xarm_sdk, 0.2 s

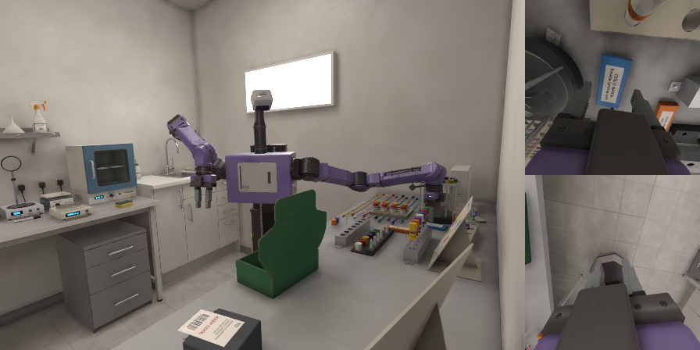R 437 -136 986, 16 -1 -99, -4 -100 0, 34. L 10 801 854, -5 3 -100, 84 -54 -5, 74. Base. Camera 1446 418 1262, -95 -28 -14, -28 96 -4
right.set_servo_cartesian([436.8, -135.6, 986.1, -180.0, -9.5, -2.1])
right.set_gripper_position(310)
left.set_servo_cartesian([10.2, 800.9, 854.0, -177.0, 0.2, 57.5])
left.set_gripper_position(667)
base.move(0.0, 0.0, 0.0)

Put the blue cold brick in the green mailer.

right.set_servo_cartesian([436.8, -135.5, 986.1, -180.0, -9.5, -2.1])
left.set_servo_cartesian([8.4, 802.3, 821.8, -177.0, 0.0, 57.5])
base.move(0.1, 0.0, 0.0)
